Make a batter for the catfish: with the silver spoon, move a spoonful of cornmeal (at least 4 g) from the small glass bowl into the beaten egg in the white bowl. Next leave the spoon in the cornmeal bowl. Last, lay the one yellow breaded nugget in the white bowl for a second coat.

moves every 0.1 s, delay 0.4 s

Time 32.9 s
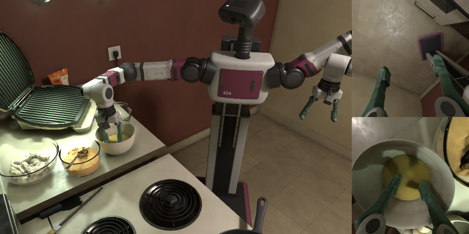C533 R436667464508599493401509510042e446617526 L635636458500600500401500514100e677567498

R501461499498500501540
R501464499498500501540
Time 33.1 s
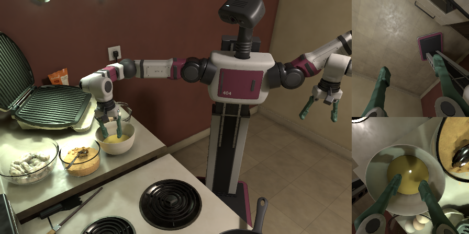C533 R436660464509599493401509510042e446612525 L635636458500600500401500514100e677567498

R500473500
R500484500
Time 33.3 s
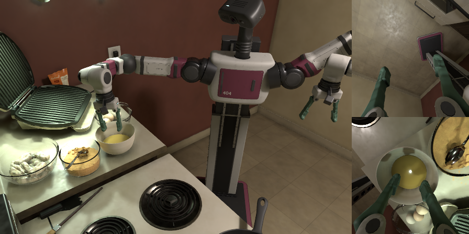C533 R436651464508599492401509509051e446607525 L635636458500600500401500514100e677567498

R500494499500500500500
hold
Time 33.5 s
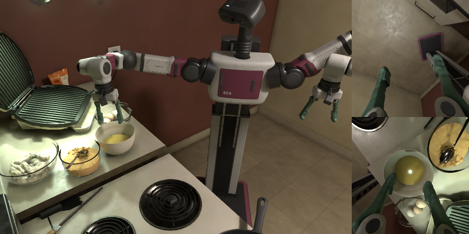C533 R437642464507599490401508509069e447602525 L635636458500600500401500514100e677567498

R500500500
hold
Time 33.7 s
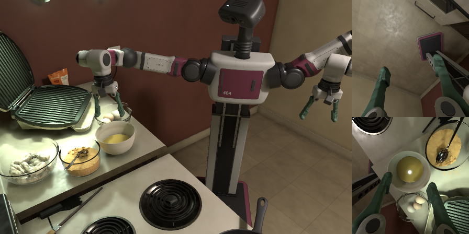C533 R437635464507599490401508509087e447601524 L635636458500600500401500514100e677567498

hold
hold
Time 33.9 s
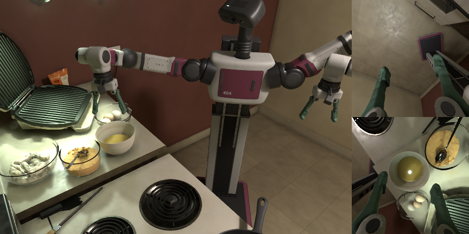C533 R437634464507599489401508509100e447601523 L635636458500600500401500514100e677567498

hold
hold
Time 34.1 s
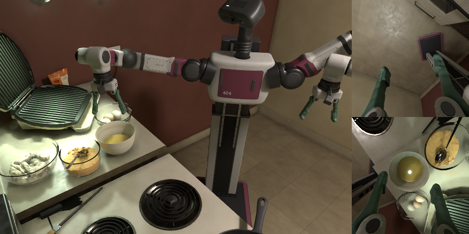C533 R437634463507599490401508509100e447601523 L635636458500600500401500514100e677567498

hold
hold
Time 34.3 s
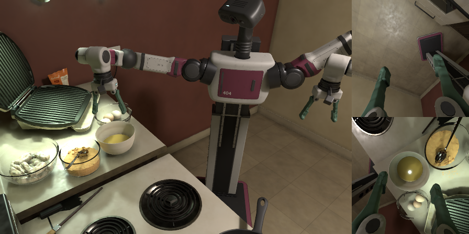C533 R437633464507599490401508509100e447601523 L635636458500600500401500514100e677567498

hold
hold
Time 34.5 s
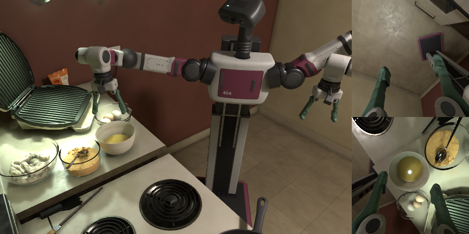C533 R437634464507599490401508509100e447601523 L635636458500600500401500514100e677567498

hold
hold
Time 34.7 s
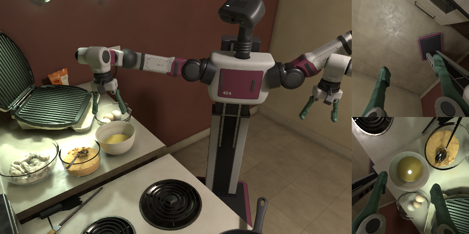C533 R437634464507599490401508509100e447601523 L635636458500600500401500514100e677567498

hold
hold
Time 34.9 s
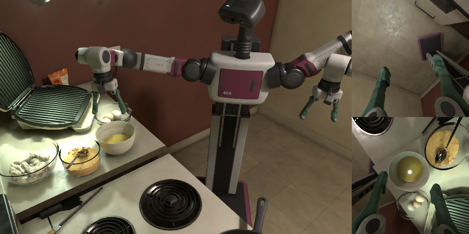C533 R437634464507599490401508509100e447601523 L635636458500600500401500514100e677567498

hold
hold
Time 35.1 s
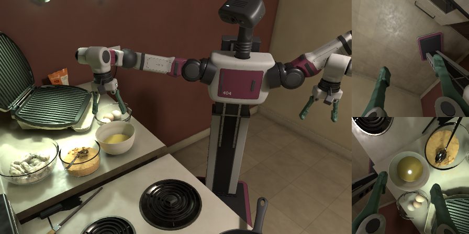C533 R437634464507599490401508509100e447601523 L635636458500600500401500514100e677567498

hold
hold
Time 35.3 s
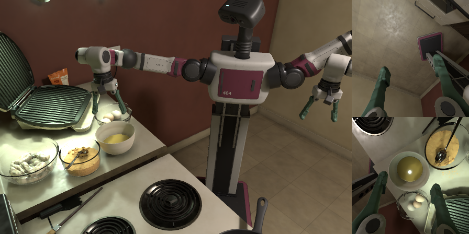C533 R437634464507599490401508509100e447601523 L635636458500600500401500514100e677567498

hold
hold
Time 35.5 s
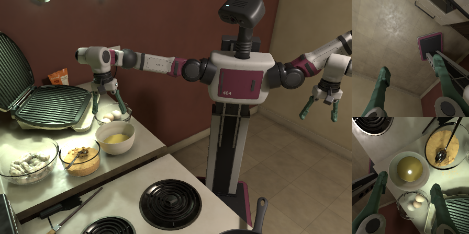C533 R437634464507599490401508509100e447601523 L635636458500600500401500514100e677567498

hold
hold
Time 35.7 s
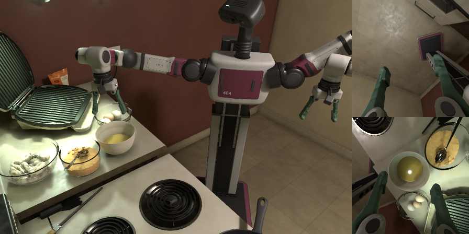C533 R437634464507599490401508509100e447601523 L635636458500600500401500514100e677567498

hold
hold
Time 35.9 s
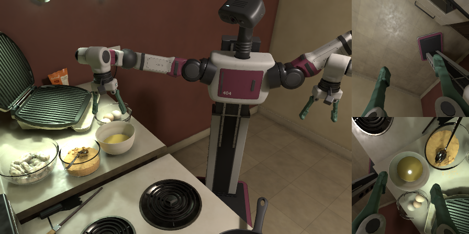C533 R437634464507599490401508509100e447601523 L635636458500600500401500514100e677567498

done
